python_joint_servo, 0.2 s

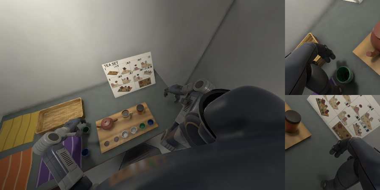R joints 2 6 55 119 33 -110 -62, 325 -352 183, 0 0 -100, 94 34 0, 64, tips 15 7 125, 24 86 126, 6 86 125, -10 40 66, -21 39 60. L joints 0 -3 22 105 24 -72 -38, 419 264 88, 0 0 -100, -96 26 0, 64, tips 15 -7 124, 24 -86 125, 6 -86 125, -10 -41 66, -22 -39 59. Torso joints 650. Base. Head -25 56. Camera 95 -30 740, 50 -23 -83, -42 -91 0
right.servo_j([0.036, 0.112, 0.952, 2.080, 0.574, -1.914, -1.077])
right.gripper.move(0.064)
right.move_thumb(0.015, 0.007, 0.125)
right.move_index(0.024, 0.086, 0.126)
right.move_middle(0.006, 0.086, 0.125)
right.move_ring(-0.010, 0.040, 0.066)
right.move_little(-0.021, 0.039, 0.060)
left.servo_j([0.007, -0.059, 0.376, 1.838, 0.413, -1.261, -0.664])
left.gripper.move(0.064)
left.move_thumb(0.015, -0.007, 0.124)
left.move_index(0.024, -0.086, 0.125)
left.move_middle(0.006, -0.086, 0.125)
left.move_ring(-0.010, -0.041, 0.066)
left.move_little(-0.022, -0.039, 0.059)
torso.move(0.650)
base.move(0.000, 0.000, 0.000)
head.move(-0.435, 0.981)

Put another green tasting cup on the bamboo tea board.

right.move_thumb(0.015, 0.008, 0.125)
right.move_index(0.024, 0.086, 0.125)
right.move_middle(0.006, 0.087, 0.125)
right.move_little(-0.021, 0.039, 0.059)
left.servo_j([0.007, -0.064, 0.374, 1.816, 0.416, -1.234, -0.674])
left.move_ring(-0.010, -0.041, 0.065)
left.move_little(-0.021, -0.040, 0.059)
